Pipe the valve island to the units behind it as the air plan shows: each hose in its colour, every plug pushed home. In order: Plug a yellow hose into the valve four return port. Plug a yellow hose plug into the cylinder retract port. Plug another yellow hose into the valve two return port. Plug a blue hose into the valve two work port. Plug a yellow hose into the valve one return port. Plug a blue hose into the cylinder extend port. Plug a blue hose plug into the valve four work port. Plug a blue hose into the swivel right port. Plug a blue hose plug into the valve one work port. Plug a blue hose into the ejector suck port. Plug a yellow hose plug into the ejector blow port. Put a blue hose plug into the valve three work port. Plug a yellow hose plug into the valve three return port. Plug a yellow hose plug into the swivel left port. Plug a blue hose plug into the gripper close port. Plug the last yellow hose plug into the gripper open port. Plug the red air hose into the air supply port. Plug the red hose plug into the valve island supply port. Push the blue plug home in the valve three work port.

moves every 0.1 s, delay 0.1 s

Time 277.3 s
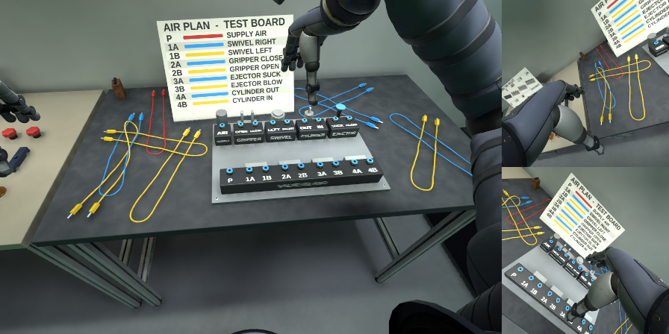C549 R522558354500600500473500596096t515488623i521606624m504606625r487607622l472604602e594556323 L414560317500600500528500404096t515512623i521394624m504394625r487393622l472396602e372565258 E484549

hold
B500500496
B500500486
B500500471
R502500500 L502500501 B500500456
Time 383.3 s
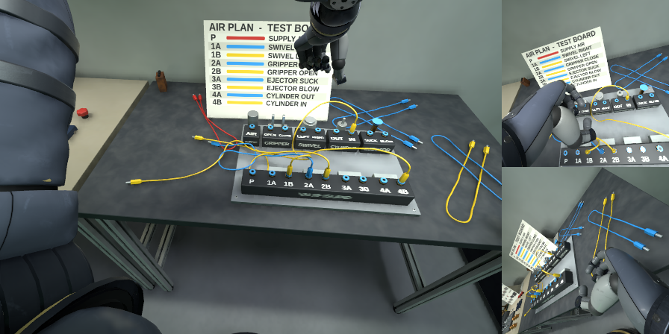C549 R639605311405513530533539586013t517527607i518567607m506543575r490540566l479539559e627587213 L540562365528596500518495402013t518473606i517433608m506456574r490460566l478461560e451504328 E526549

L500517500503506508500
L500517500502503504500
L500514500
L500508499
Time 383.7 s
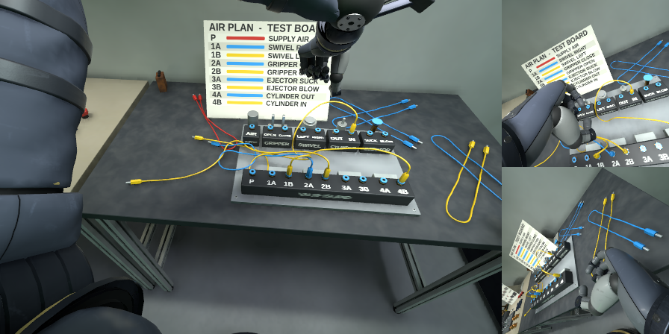C549 R639605311405513530533539586013t517527607i518567607m506543575r490540566l479539559e627587213 L540568365517599502510500401013t518473606i517433608m506456574r490460566l478461560e455503327 E526549

hold
hold
hold
B500500499
B500500493
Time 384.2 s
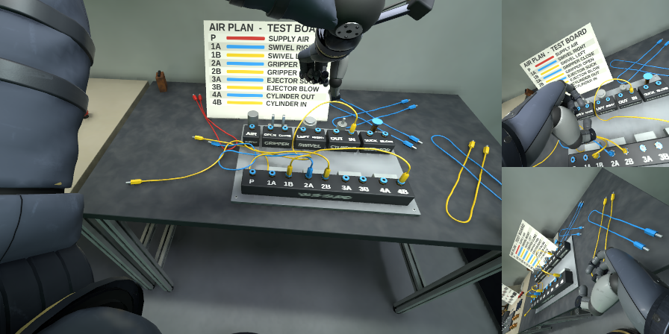C549 R639605311405513530533539586013t517527607i518567607m506543575r490540566l479539559e627587213 L540570365517598502511500401013t518473606i517433608m506456574r490460566l478461560e456504328 E526549

B500500483
L500499500 B500500471
R502500498 L502499499 B500500460
B500500450
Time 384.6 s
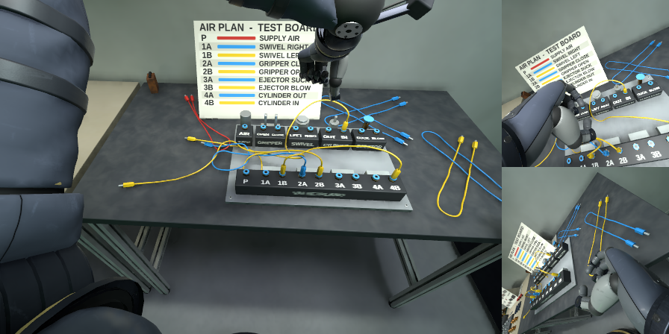C549 R639605311405513530532540586013t517527607i518567607m506543575r490540566l479539559e628587213 L540570365517598502511500401013t518473606i517433608m506456574r490460566l478461560e456504328 E526549

R501500498 B500500442
B500500435
L500500499 B500500429
R500500499 B500500425
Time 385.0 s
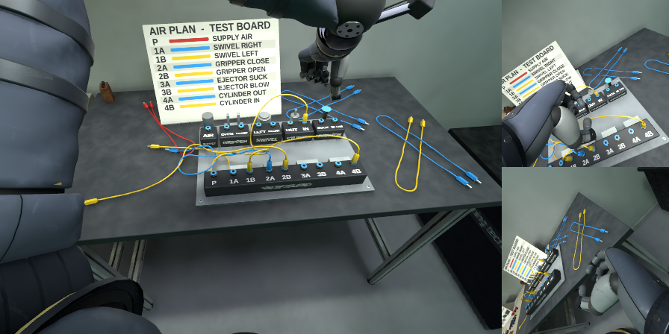C549 R640605311405513530532540586013t517527607i518567607m506543575r490540566l479539559e627587213 L540570365517598502511500401013t518473606i517433608m506456574r490460566l478461560e456504328 E526549

L501500499500501500500 B500500422
B500500421
B500500421
B500500424
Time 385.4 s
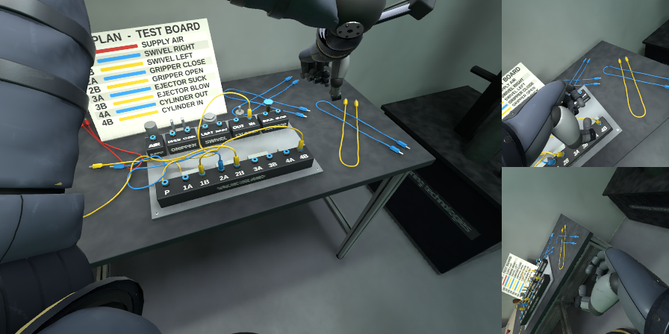C549 R640605311405513530533540586013t517527607i518567607m506543575r490540566l479539559e627587213 L540570365517598502510500400013t518473606i517433608m506456574r490460566l478461560e456504328 E526549

B500500428
B500500434
B500500441
B500500450
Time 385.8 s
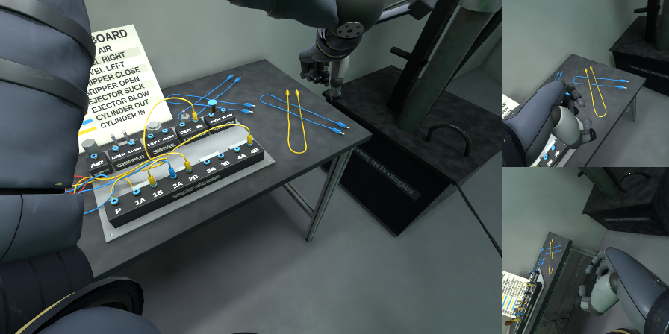C549 R640605311405513530533539586013t517527607i518567607m506543575r490540566l479539559e627587213 L540570365517598502510500400013t518473606i517433608m506456574r490460566l478461560e456504328 E526549

R499499501 L498500501 B500500460
B500500470
B500500481
R498500501 L498500500
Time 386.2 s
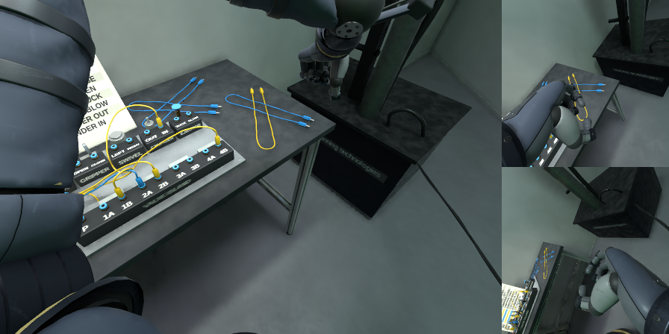C549 R640605311405513530533539586013t517527607i518567607m506543575r490540566l479539559e627587213 L540570365517599502510500400013t518473606i517433608m506456574r490460566l478461560e456504328 E526549

R498500502 L498500500500499500500 B507500499
B519500501
L501501503 B533500501
B545500501
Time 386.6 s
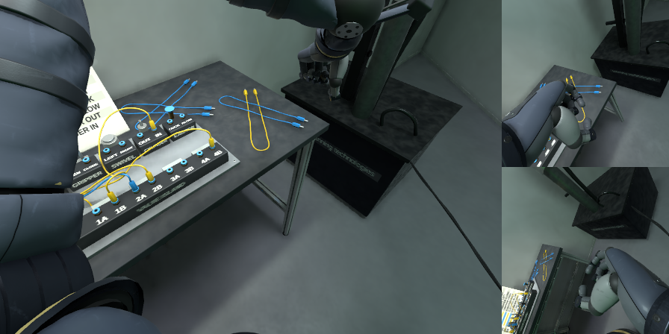C548 R640605312406513530533539586013t517527607i518567607m506543575r490540566l479539559e628587215 L540569365517598503511501401013t518473606i517433608m506456574r490460566l478461560e457504330 E526549

B554500500
B559500500
B562500501
B561500501
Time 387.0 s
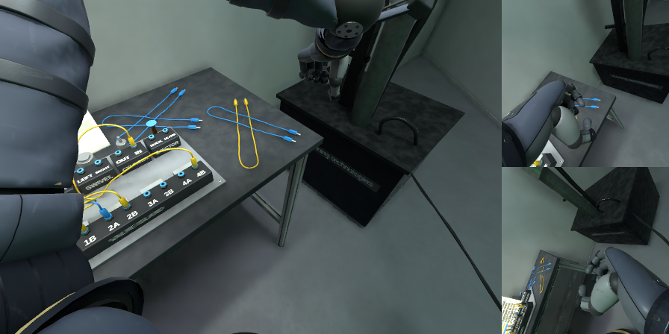C549 R639605311405513530533540586013t517527607i518567607m506543575r490540566l479539559e627587213 L540570365517599502511500401013t518473606i517433608m506456574r490460566l478461560e456504328 E526549

B557500500
B549500500
B539500500
B526500500
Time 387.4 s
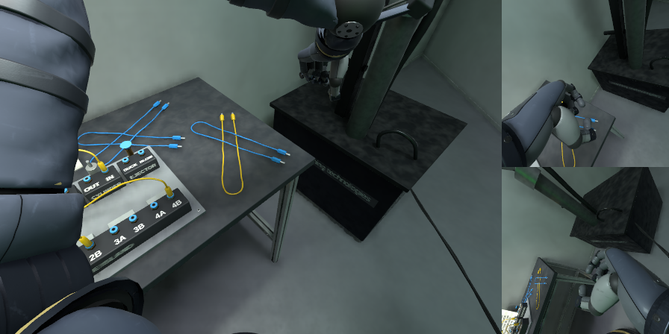C549 R639606311405513530532540586013t517527607i518567607m506543575r490540566l479539559e627587212 L540570365517599502511500401013t518473606i517433608m506456574r490460566l478461560e455504327 E526549

B512500500
B504500505
B504500515
B508500528
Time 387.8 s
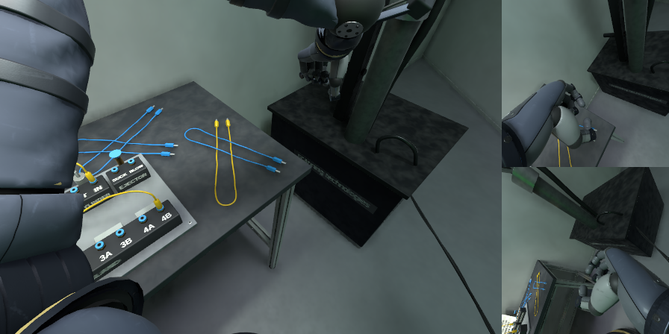C549 R639605311405513530532540586013t517527607i518567607m506543575r490540566l479539559e627587213 L540570365517599502511500401013t518473606i517433608m506456574r490460566l478461560e456504328 E526549

R499501504 L499502504 B512500541
B515501552
L498501502 B518501561
L497499500 B520501567
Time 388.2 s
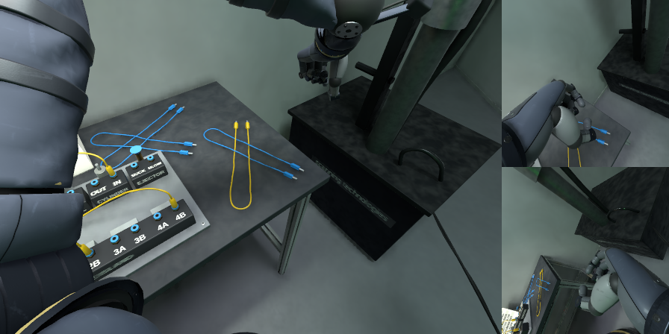C549 R639606311405513530533540586013t517527607i518567607m506543575r490540566l479539559e627587213 L540570365517599502511500401013t518473606i517433608m506456574r490460566l478461560e455504328 E526549

R499499500 B522502572
B523502577
R499500502 B523502577
B523502575
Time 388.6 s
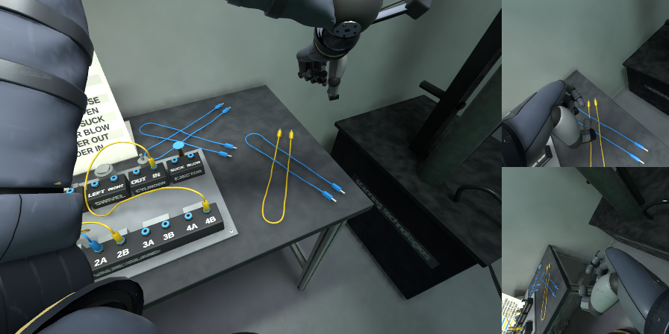C549 R639605312405513530532539586013t517527607i518567607m506543575r490540566l479539559e627587214 L539570365517599502511500401013t518473606i517433608m506456574r490460566l478461560e455504328 E526549

B522502572
B520502567
B518501560
B516501550
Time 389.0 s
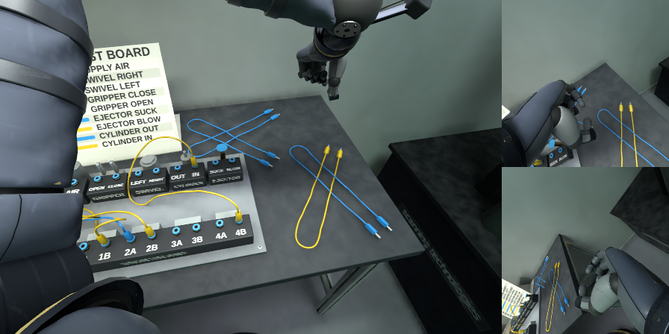C549 R639605312405513530532540586013t517527607i518567607m506543575r490540566l479539559e627587213 L539570365517598502511500401013t518473606i517433608m506456574r490460566l478461560e455504328 E526549

R501500498 B512501540
L501499498 B508501529
B505501516
R501499497 L501499497
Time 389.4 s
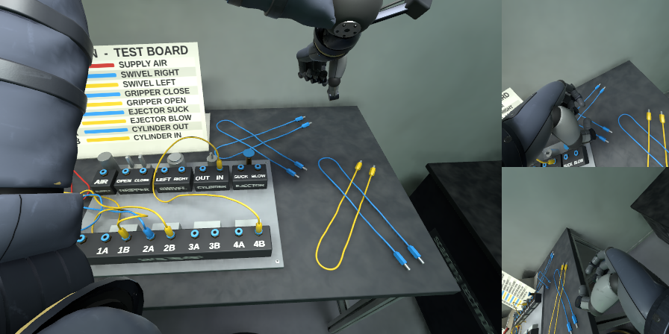C549 R639605311405513530532540586013t517527607i518567607m506543575r490540566l479539559e627587213 L539570365517598502511500401013t518473606i517433608m506456574r490460566l478461560e455504327 E526549

hold
hold
hold
L499500501
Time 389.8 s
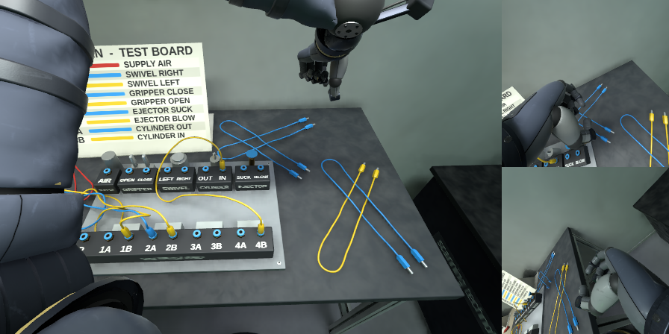C549 R639605311405513530532539586013t517527607i518567607m506543575r490540566l479539559e627587213 L540570365517599502511500401013t518473606i517433608m506456574r490460566l478461560e455504328 E526549

hold
hold
hold
R493500497500498499500 L498500500500504500500 B500500500
